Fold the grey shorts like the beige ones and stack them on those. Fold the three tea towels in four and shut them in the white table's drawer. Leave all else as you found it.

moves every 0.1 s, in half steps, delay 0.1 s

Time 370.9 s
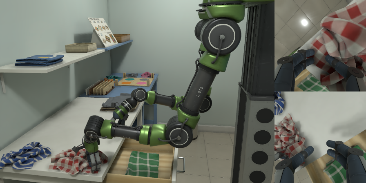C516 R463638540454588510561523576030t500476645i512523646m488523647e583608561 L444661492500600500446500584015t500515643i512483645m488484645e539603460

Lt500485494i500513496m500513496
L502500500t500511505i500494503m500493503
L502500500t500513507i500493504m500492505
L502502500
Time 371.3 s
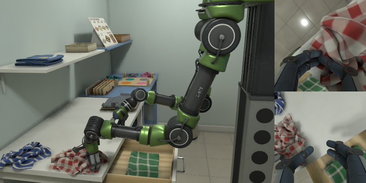C516 R463638540454588510561523576030t500476645i512523646m488523647e583608561 L444661492500600500446500584008t500512643i512487644m488487645e539603460

L502504500t500501501i500498501m500498501
Lt500492497i500505498m500505498
L502504500t500486494i500510496m500510496
Lt500488495i500509497m500509497
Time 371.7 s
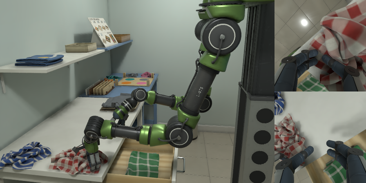C516 R463638540454588510561523576030t500476645i512523646m488523647e583608561 L444661492500600500446500584000t500507642i512490644m488491644e539603460

Lt500486493i500512496m500512496
Lt500488494i500511496m500511496
Lt500508506i500495504m500495504
Lt500507506i500496504m500497504
Lt500505505i500498504
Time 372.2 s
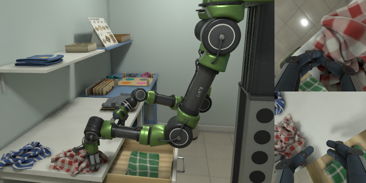C516 R463638540454588510561523576030t500476645i512523646m488523647e583608561 L444661492500600500446500584000t500504642i512494644m488495644e539603460

Lt500500502i500500502m500501502
Lt500498501i500502501m500502501
Lt500497501i500503501m500503501
L502500500t500496501m500504501
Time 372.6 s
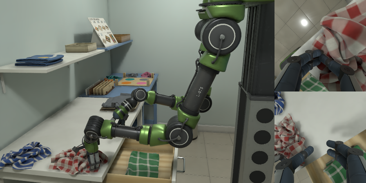C516 R463638540454588510561523576030t500476645i512523646m488523647e583608561 L444660492500600500446500584000t500506645i512494646m488495646e539603460

L504494500500502500500t500498500i500502500m500502500
L504488502500506500500t500511499i500490500m500489500
L504482504500508500500t500520498i500486499m500483498
L502480504500510500500t500521499i500480500m500479499
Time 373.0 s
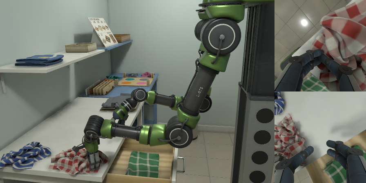C516 R463638540454588510561523576030t500476645i512523646m488523647e583608561 L444659492500600500447500585001t500510646i512491647m488492647e539603460

L502486506500512500500m500485500
L502492506500512500500t500506500
L502496504500512500500
L502498502500510500500
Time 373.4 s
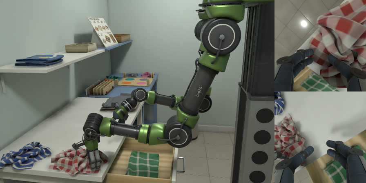C516 R463638540454588510561523576030t500476645i512523646m488523647e583608561 L444657493500600500453500588035t500527645i512475647m488475646e537603461

hold
hold
hold
L502504502
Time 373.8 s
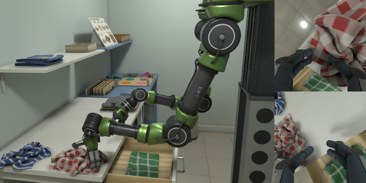C516 R463638540454588510561523576030t500476645i512523646m488523647e583608561 L444657493500600500456500590036t500527645i512474647m488474646e537603461

L502512502
L502516502
L502514502
L502508502500500502500
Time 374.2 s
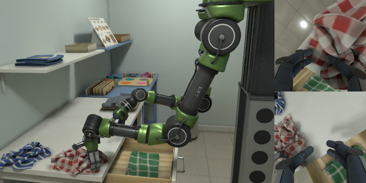C516 R463638540454588510561523576030t500476645i512523646m488523647e583608561 L444660493500600500456500590036t500527645i512474647m488474646e537603461

hold
hold
L502500500
hold
hold
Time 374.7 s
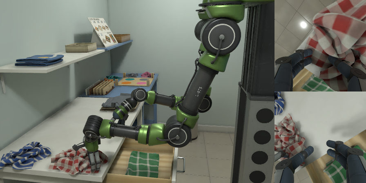C516 R463638540454588510561523576030t500476645i512523646m488523647e583608561 L444660493500600500456500590036t500527645i512474647m488474646e537603461

hold
hold
L502502500
L502504500
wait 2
L502504500
hold
L502506500500500500500
hold
L502504500t500494498i500505499m500504499
Lt500487497i500510498m500510498
Lt500483494i500514496m500514496
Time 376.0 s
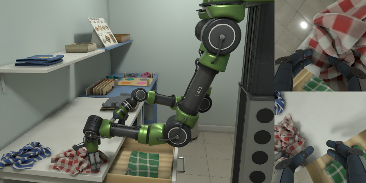C516 R463638540454588510561523576030t500476645i512523646m488523647e583608561 L444660493500600500456500590027t500522644i512478645m488477645e537603461

L502504500t500484494i500513496m500513496
Lt500492498i500508499m500508499
Lt500500502i500502501m500502501
L502502500t500505504i500498502m500498502
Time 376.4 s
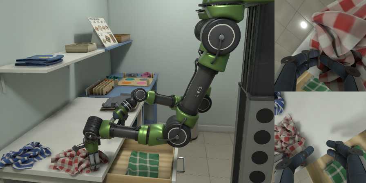C516 R463638540454588510561523576030t500476645i512523646m488523647e583608561 L444661493500600500456500590003t500509640i512489643m488489643e537603461

L502504500i500498502m500498502
Lt500504502i500497502m500497502
Lt500504502m500496502
Li500496502m500496502
Lt500504502
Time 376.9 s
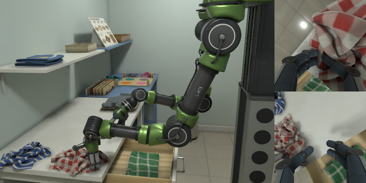C516 R463638540454588510561523576030t500476645i512523646m488523647e583608561 L444661493499600500456500590008t500513643i512488644m488488644e537603461

Lt500505502i500495502m500495502
Lt500507502i500492502m500493502
Lt500509502i500491502m500491502
Lt500509502i500491502m500491502
Lt500508502i500492502m500492502
L504506498i500494502m500494502
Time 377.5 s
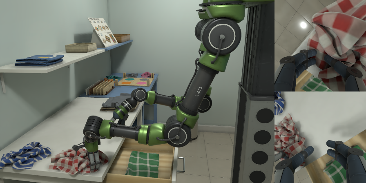C516 R463638540454588510561523576030t500476645i512523646m488523647e583608561 L444661493499600500456499590021t500520645i512482645m488482645e537603461

Lm500495502
Lt500501502i500498502m500498502
L504506500t500494498i500503499m500503499
Lt500486495i500510497m500510497
L504506500t500482492i500514495m500513495
Lt500486494m500511497
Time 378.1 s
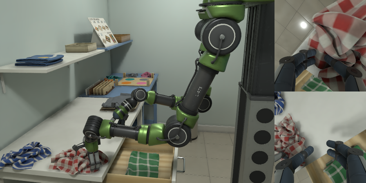C516 R463638540454588510561523576030t500476645i512523646m488523647e583608561 L444661493500600500456500590008t500512642i512487644m488486644e537603461

Lt500493498i500507499
L502500500t500501502i500501501m500501501
L504502500t500503503i500499502m500499502
L502504500t500504503i500498502m500498502
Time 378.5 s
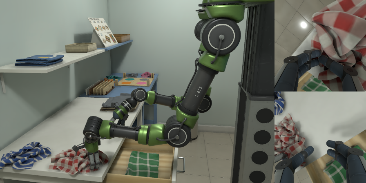C516 R463638540454588510561523576030t500476645i512523646m488523647e583608561 L444661493500600500456500590000t500505640i512492643m488492643e537603461

L502506500t500504503i500497502m500497502
Lt500504502
Lm500496502
Lt500504502i500496502
L504506500t500505502m500495502
Lt500507503i500494503m500494503
Lt500508503i500493503m500493503
L504506498t500506502i500494502m500495502
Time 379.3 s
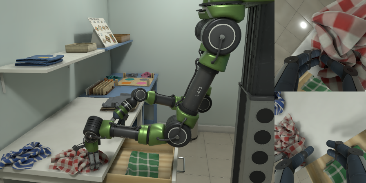C516 R463638540454588510561523576030t500476645i512523646m488523647e583608561 L444661493499600500456500590002t500510644i512491645m488490644e537603461

L504506498t500506502i500494502m500495502
Lt500499502i500500502m500500502
Lt500498501i500502502m500501502
Lt500497501m500502501
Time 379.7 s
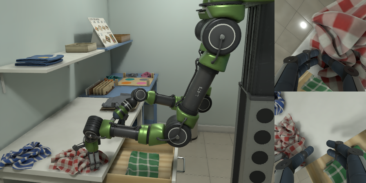C516 R463638540454588510561523576030t500476645i512523646m488523647e583608561 L444660493499600500456499590005t500512646i512489646m488489646e537603461

L504506498t500495500i500504500m500504500
Lt500495500i500505500m500504500
Lt500495500m500504501
Lt500495500i500504501m500504501
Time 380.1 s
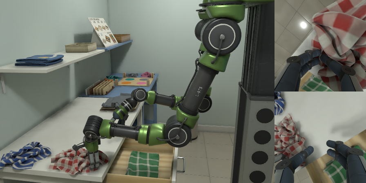C516 R463638540454588510561523576030t500476645i512523646m488523647e583608561 L444660493499600500456500590000t500508646i512494646m488493646e537603461

L504506500t500494500i500505500m500504500
Lt500498499i500506500m500506500
Lt500493497i500505498m500505498
L504506500t500483491i500513494m500513494
Lt500473485i500519490m500519490
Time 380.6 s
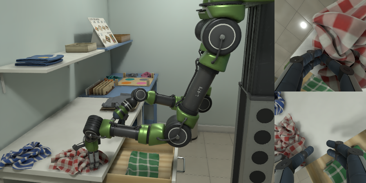C516 R463638540454588510561523576030t500476645i512523646m488523647e583608561 L444660493499600500456500590000t500507646i512496647m488496647e537603461

Lt500471482i500521488m500521488
hold
Lm500520489
hold
L502506500
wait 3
L504498498500500498500
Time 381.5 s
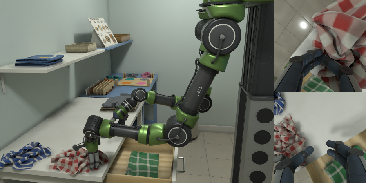C516 R463638540454588510561523576030t500476645i512523646m488523647e583608561 L444660493499600500456500590000t500505646i512496647m488496646e537603461

L506492498
L506480496500500498500
L508468494
L510458492
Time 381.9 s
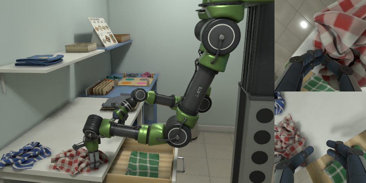C516 R463638540454588510561523576030t500476645i512523646m488523647e583608561 L445658493500600500456500590000t500505645i512496647m488496646e538603461

L514458492
L510468494
hold
hold
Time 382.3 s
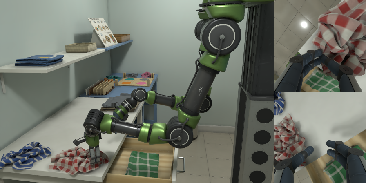C516 R463638540454588510561523576030t500476645i512523646m488523647e583608561 L446652492500600500456500590000t500505645i512496647m488496646e539604460

hold
hold
L504488496500500502500
L508474490500498504500
L512456484502496508500
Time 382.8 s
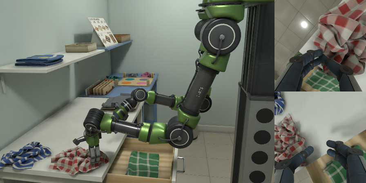C516 R463638540454588510561523576030t500476645i512523646m488523647e583608561 L447651491500600500456500590000t500505645i512496647m488496646e540604460

L513442478502496510500
L515434474502496512500
L517432469502496512500
L517436463502496512500
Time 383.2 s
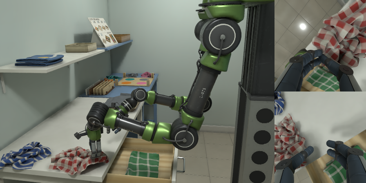C516 R463638540454588510561523576030t500476645i512523646m488523647e583608561 L449641487493600501454495589000t500505645i512496647m488496646e544605458

L515438458502498512500
L515440456502500510500
L515442456502500510500
L513450462500500508500
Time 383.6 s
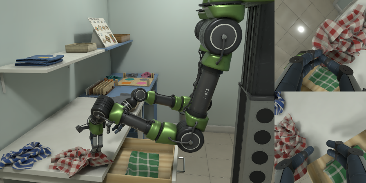C516 R463638540454588510561523576030t500476645i512523646m488523647e583608561 L451630480486599503453491588000t500504645i512496647m488496646e548606456

L511460470500500506500
L508476484500500504500
L504488492
hold
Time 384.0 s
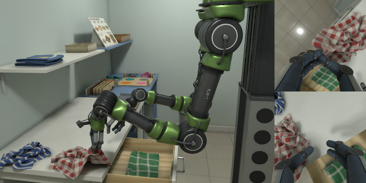C516 R463638540454588510561523576030t500476645i512523646m488523647e583608561 L452625476483599503454489588000t500504645i512496647m488496647e549607455

L502498500
hold
hold
hold
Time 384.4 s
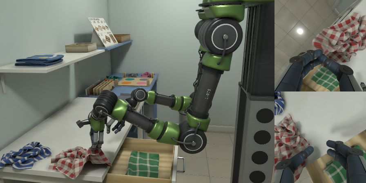C516 R463638540454588510561523576030t500476645i512523646m488523647e583608561 L452625476483599503454489588000t500504645i512496647m488496647e549607455

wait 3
L494492500500500502500
L486484502500500504500
L474474503502500508500
L464468505502500508500t500474484
L458464505502500510500
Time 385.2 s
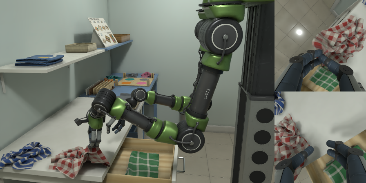C516 R463638540454588510561523576030t500476645i512523646m488523647e583608561 L448622476480598504454487588000t500504645i512496647m488496647e546606455

L456462505502500510500
L456464507502500512500
L454466507502500510500
L452468509502500510500
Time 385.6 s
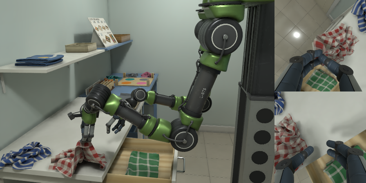C516 R463638540454588510561523576030t500476645i512523646m488523647e583608561 L440616477475597505455483588000t500504645i512496647m488496647e539604456

L452470511500500508500
L458476509500500508500
L468482509500500506500
L482488505
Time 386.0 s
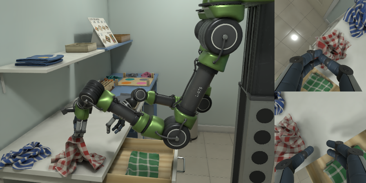C516 R463638540454588510561523576030t500476645i512523646m488523647e583608561 L432612479471595506456481588000t500504645i512496647m488496647e533602456

hold
hold
hold
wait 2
R508498500502496504500t500493500i500508500m500508500 L506486504502500504500
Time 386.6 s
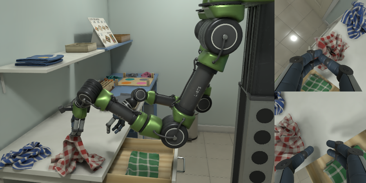C516 R463638540454588510561523576030t500476645i512523646m488523647e583608561 L431612479470595506456481588000t500504645i512496647m488496647e532601456

R518496497506492506500t500484500i500516500m500516500 L510470510502500508500
R530496495508484512500t500481500i500519500m500519500 L514448516502500514500
R540494493512480516500 L519434521502500516500
R546496493515476518500t500493500 L521424523505500520500
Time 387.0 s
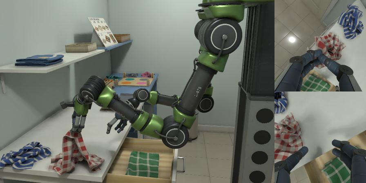C516 R467638539449585510554523581065t500458646i512540647m488540647e589609562 L432605481464593507457477587000t500504645i512496647m488496647e534602457

R546494493515476518500 L521422525505502520500
R546494493515474518500 L521420525505502520500
R546494491515474518500 L521422527505500520500
R544494489515476518500 L523426531505500520500
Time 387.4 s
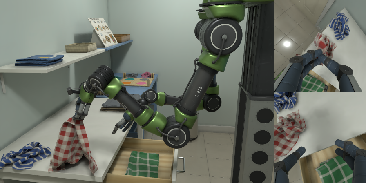C516 R474637538439578509539520590070t500456646i512543646m488543647e599608564 L435591485454588510461470587000t500504645i512496647m488496647e535602458

R540496487514478516500 L527432537505500520500
R536498483514480516500 L533442549505500518500
R531498477514480516500 L538452557504500516500
R529498475514482516500 L540458563502500516500
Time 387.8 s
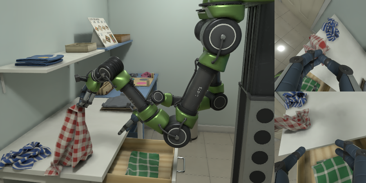C516 R480636535430571508526515596070t500456646i512543646m488543647e607607566 L440581493444582512464463586000t500504645i512496647m488496647e537603460

R527498473514482514500 L542462565502500516500
R529500473514482514500 L542462565504500516500
R527498473514482514500 L542460565504500516500
R529498473514482516500 L542460563504500516500
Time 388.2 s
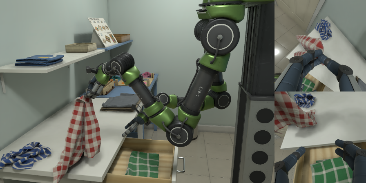C516 R484636530424565506514508599070t500456646i512543646m488543647e612606569 L446574504437577513468459585000t500504645i512496647m488496647e541604464

R527498475514482516500 L542462561504500514500
R523500477512484512500 L536468553502500512500
R518500483510488510500 L527474541502500510500
R510498488 L517484526
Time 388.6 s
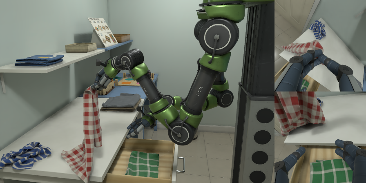C516 R488636526419558503505501600070t500456646i512543646m488543647e615605571 L452569514432571514471455584000t500504645i512496647m488496647e544604467

hold
hold
hold
hold
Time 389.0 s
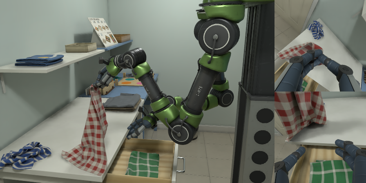C516 R488635526418557503504500600070t500456646i512543646m488543647e616605571 L453568515431571515471454584000t500504645i512496647m488496647e544604468

hold
hold
L504498498
hold
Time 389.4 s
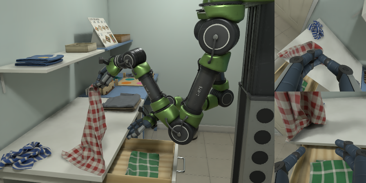C516 R488635526418557503504500600070t500456646i512543646m488543647e616605571 L453568515431571515471454584000t500504645i512496647m488496647e544604468

hold
hold
hold
hold
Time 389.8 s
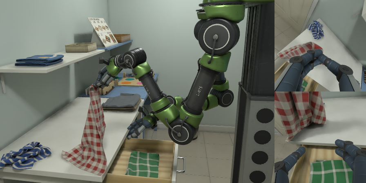C516 R488635526418557503504500600070t500456646i512543646m488543647e616605571 L453568515431571515471454584000t500504645i512496647m488496647e544604467

hold
hold
hold
hold
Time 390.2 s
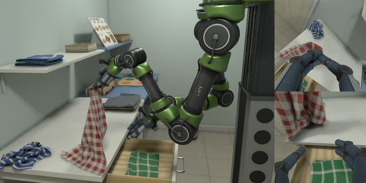C516 R488635526418557503504500600070t500456646i512543646m488543647e616605571 L453568515431571515471454584000t500504645i512496647m488496647e544604467

hold
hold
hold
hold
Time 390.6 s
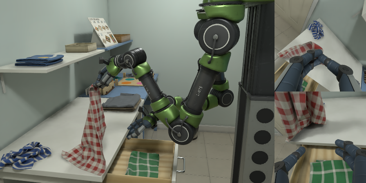C516 R488635526418557503504500600070t500456646i512543646m488543647e616605571 L453568515431571515471454584000t500504645i512496647m488496647e544604467

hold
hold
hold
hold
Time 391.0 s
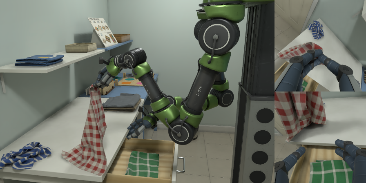C516 R488635526418557503504500600070t500456646i512543646m488543647e616605571 L453568515431571515471454584000t500504645i512496647m488496647e544604467

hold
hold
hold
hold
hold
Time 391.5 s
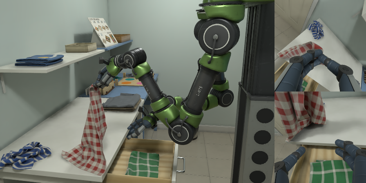C516 R488635526418557503504500600070t500456646i512543646m488543647e616605571 L453568515431571515471454584000t500504645i512496647m488496647e544604467

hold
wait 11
R502494496500496506500
R500488492500494514500
R500478488499492522500
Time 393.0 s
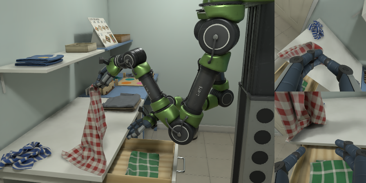C516 R488635525417556502503500600070t500456646i512543646m488543647e616605572 L453568515431571515471454584000t500504645i512496647m488496647e544604467

R498472484499490530500
R495468480499490534500
R495466480499488538500
R495466480499488538500
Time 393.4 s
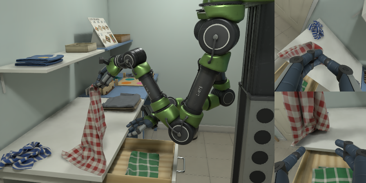C516 R487630522409541497497501600070t500456646i512543646m488543647e618604573 L453568515431571515471454584000t500504645i512496647m488496647e544604467

R495466482499488536500
R496472484499490532500
R498478488499492526500
R500486492
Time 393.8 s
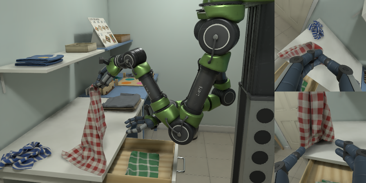C516 R486625519403522490490500600070t500456646i512543646m488543647e619604573 L453568515431571515471454584000t500504645i512496647m488496647e544604467

R500492496
hold
hold
hold
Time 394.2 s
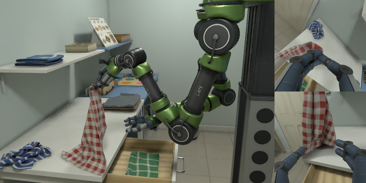C516 R486623519402518489489500599070t500456646i512543646m488543647e619604573 L453568515431571515471454584000t500504645i512496647m488496647e544604467

R498500504502494502500t500508500i500492500m500492500
R492500508504486504500t500512500i500488500m500488500
R482502517506474506500t500512500i500488500m500488500
R477502521506466506500t500501500i500499500m500499500
R473502525506462506500t500508498i500494499m500494499
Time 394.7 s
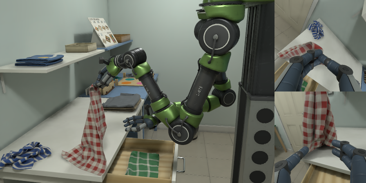C516 R484624520403516480480497598048t500467646i512532647m488532647e617605568 L453568515431571515471454584000t500504645i512496647m488496647e544604467

R471500525508460508500t500504500i500496500m500496500
R471502527508458508500t500505500m500495500
R471502527508458508500t500505499i500496499m500496499
R471502527508458508500t500516495i500488497m500488497
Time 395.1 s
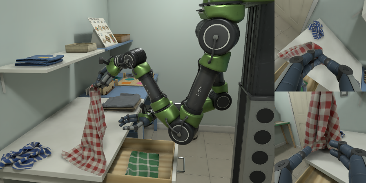C516 R479624524410513459457492590040t500471645i512528646m488528647e606608562 L453568515431571515471454584000t500504645i512496647m488496647e544604467

R471502523510458508500t500503500i500497500m500497500
R466502517510460508500t500495501i500502501m500502501
R462502509510460506500t500491503
R460502503508460506500
